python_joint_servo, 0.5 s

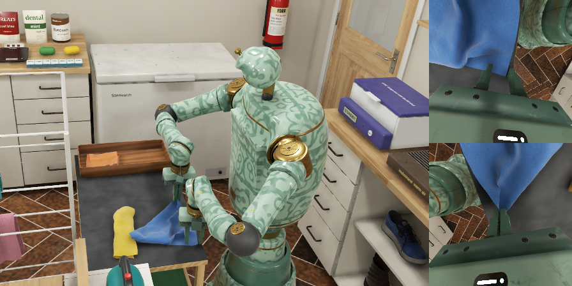R joints 72 23 -85 120 105 -119 44, 351 -49 43, 4 1 -100, 100 1 4, 2. L joints 74 45 -93 130 96 -103 18, 337 157 18, 2 -1 -100, -98 19 -2, 35. Torso joints 318. Base. Camera 712 1371 1132, -28 -82 -50, -96 28 8
right.servo_j([1.257, 0.408, -1.489, 2.097, 1.828, -2.076, 0.763])
right.gripper.move(0.002)
left.servo_j([1.289, 0.791, -1.618, 2.274, 1.669, -1.802, 0.307])
left.gripper.move(0.035)
torso.move(0.318)
base.move(0.000, 0.000, 0.000)

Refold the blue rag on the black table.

right.servo_j([1.257, 0.408, -1.488, 2.096, 1.829, -2.076, 0.763])
right.gripper.move(0.000)
left.servo_j([1.271, 0.789, -1.621, 2.261, 1.643, -1.790, 0.294])
